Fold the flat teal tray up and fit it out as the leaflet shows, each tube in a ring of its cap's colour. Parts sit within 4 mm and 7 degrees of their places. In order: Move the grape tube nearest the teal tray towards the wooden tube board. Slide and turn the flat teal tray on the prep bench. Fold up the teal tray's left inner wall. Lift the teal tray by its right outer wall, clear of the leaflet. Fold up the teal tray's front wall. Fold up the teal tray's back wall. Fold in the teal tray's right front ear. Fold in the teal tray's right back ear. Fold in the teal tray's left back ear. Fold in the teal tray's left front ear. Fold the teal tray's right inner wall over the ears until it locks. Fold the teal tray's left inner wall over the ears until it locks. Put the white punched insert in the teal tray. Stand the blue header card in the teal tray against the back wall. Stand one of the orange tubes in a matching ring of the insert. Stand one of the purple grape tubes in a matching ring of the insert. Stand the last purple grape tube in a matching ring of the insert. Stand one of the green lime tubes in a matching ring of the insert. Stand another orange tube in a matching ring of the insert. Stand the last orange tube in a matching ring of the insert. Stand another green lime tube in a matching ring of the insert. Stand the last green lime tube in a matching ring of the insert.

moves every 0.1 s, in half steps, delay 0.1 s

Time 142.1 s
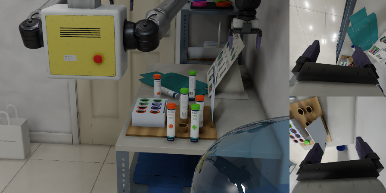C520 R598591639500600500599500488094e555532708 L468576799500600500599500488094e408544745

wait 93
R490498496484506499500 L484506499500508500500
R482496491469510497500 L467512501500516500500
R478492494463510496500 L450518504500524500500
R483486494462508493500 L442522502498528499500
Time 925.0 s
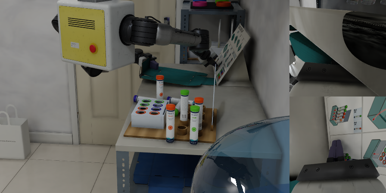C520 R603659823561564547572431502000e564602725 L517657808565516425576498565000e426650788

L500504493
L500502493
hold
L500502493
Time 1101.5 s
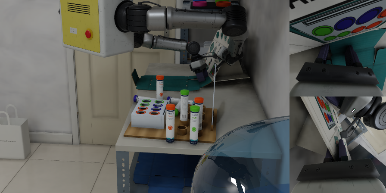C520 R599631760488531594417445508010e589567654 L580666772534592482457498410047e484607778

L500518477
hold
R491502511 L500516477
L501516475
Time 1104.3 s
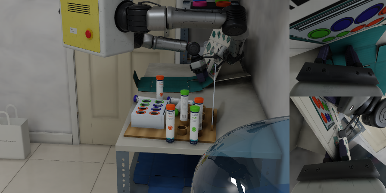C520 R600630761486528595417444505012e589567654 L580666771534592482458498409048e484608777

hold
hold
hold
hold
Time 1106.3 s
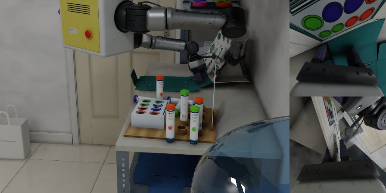C520 R602631760486526596412453499014e589569654 L577666771532592479446499416060e482608779

R489526495 L494498499501510498500
R482534496 L497502498501506498500
R480536497 L502504497
R480536497 L503504495
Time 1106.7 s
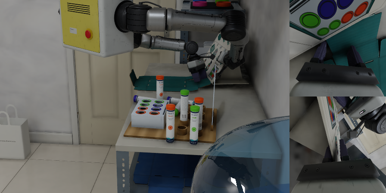C520 R599637759486525596411454499014e589574653 L576666772530593478441499419060e482608780

R480536497 L503506495
R480534497 L501508494
R480532497 L501510494
R487520499500498500486
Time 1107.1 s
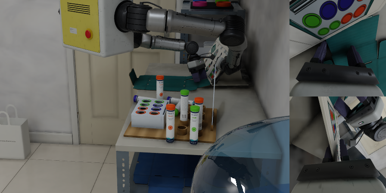C520 R596643758486525596411454499014e588579653 L576666772529593477441499419060e482608780

hold
R504494500500502500500 L501500498500500500500
hold
R503496499500500500500
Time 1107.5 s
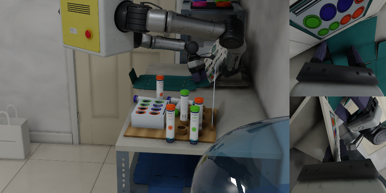C520 R595644758487525596411454500012e588579653 L576666772528593477441498420060e482608780

hold
hold
hold
hold
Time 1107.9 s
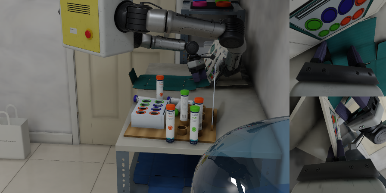C520 R596644758487525596411454500003e588579653 L576666771529593477441498420060e482608780

hold
hold
hold
hold
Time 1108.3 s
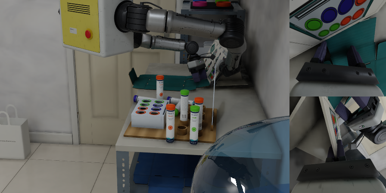C520 R596644758487525596411454500003e588579653 L576666772529593477441498420060e482608780

hold
hold
L499496502
L497492505
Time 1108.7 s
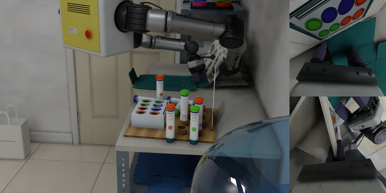C520 R596644758487525596411454500003e588579653 L576666772529593477441498420060e482608780

L492492509501506498500
R500498500 L487496513501512498500
L485500517501514498500
L487502513501512498500
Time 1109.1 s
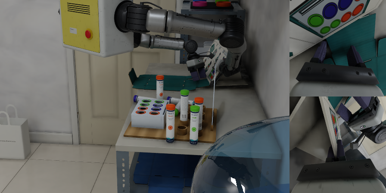C520 R595644757486525596412453500003e588579653 L574665774528593476436500423060e480608783

L493506507
L498510503
R500498500
R499494502498502499500 L500504500
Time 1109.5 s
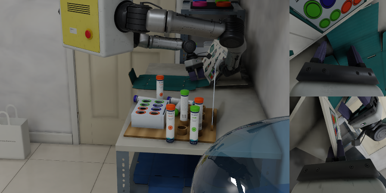C520 R595644757486525596412453500003e588579653 L572666775528593475433500426060e479609783

R498492503497502501500
R499490502497502501500 L500504500
R496488502496502500500
R496486502494502501500 L501506498
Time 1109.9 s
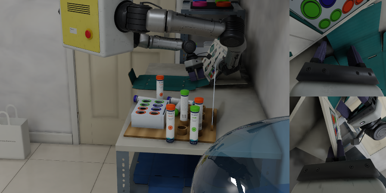C520 R595642758487527595412452501003e588577652 L572666776528593475433500426060e479609783

R496486502494504501500 L499506497
R501504498501500498500 L500502500
L500500500500500500500
hold
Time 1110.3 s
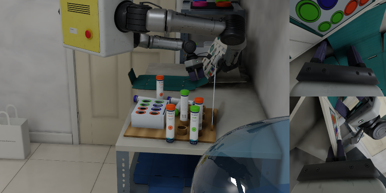C520 R594642758487528595412452502003e588577652 L572666775528593475433500426060e479609783

hold
hold
R500500500
hold
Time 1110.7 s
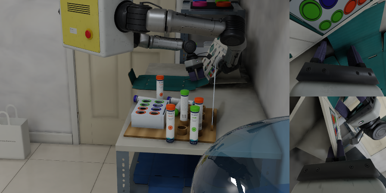C520 R594642758487528595412452502003e588577652 L572666775527593475433500426060e479609783

hold
hold
hold
hold
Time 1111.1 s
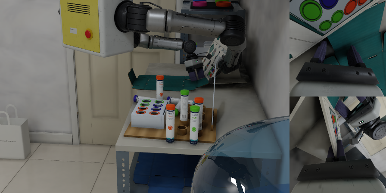C520 R594642758487528595412452502003e588577652 L572666776527593475433500426060e479609783

hold
hold
hold
R500498500498500499500
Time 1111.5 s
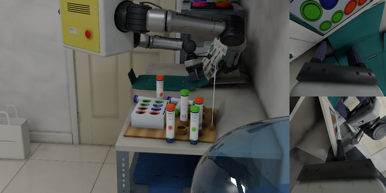C520 R594642758487527595412452502003e588577652 L572666776527593475433500426060e479609783

R499494502
R498492503496502500500
R497492505
R497490505496502500500
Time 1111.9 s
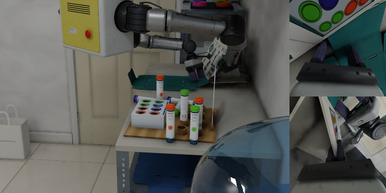C520 R594640759487529595413451503003e588576652 L572666776527593475433500426060e479609783

R497488505493504500500
R497486505493504500500
R497488505493504500500
R494488506493504500500
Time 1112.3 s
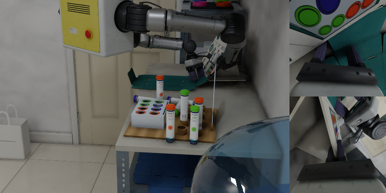C520 R593638760488532594413451506003e589574652 L572665776527593475433500426060e479608783

R493488507494506501500
R493488507496506500500
R493488507496504500500
R494490506496504502500
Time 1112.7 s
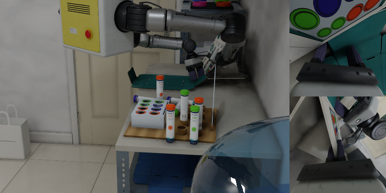C520 R591636761491535593413452509003e588574650 L572665776528593475433500425059e479608784

R494490506
R492492505
R492492505498502503500
hold
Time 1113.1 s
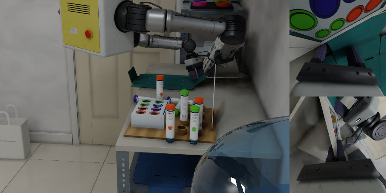C520 R591635761493536593412453511003e588576649 L572665776528593475434500425059e479608784

hold
hold
hold
hold
